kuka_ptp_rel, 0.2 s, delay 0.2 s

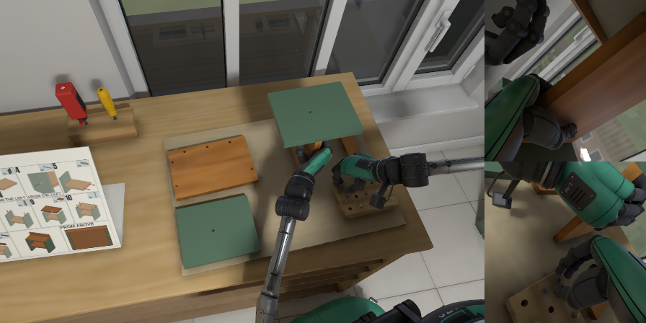R joints 83 50 -90 121 49 -63 56, 458 -65 70, -1 0 -100, 91 42 -1, 14, tips 15 32 124, 24 60 126, 6 62 125, -9 40 65, -21 39 59. L joints 30 23 -38 100 61 -13 -119, 605 -13 150, 99 -16 6, 16 99 1, 14, tips 15 -31 124, 21 -60 125, 4 -61 125, -13 -60 122, -28 -59 109. Torso joints 277. Base. Camera 206 350 880, 46 -20 -87, -39 -92 1

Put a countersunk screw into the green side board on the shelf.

R: GRIP(16.9)
L: GRIP(0.0)
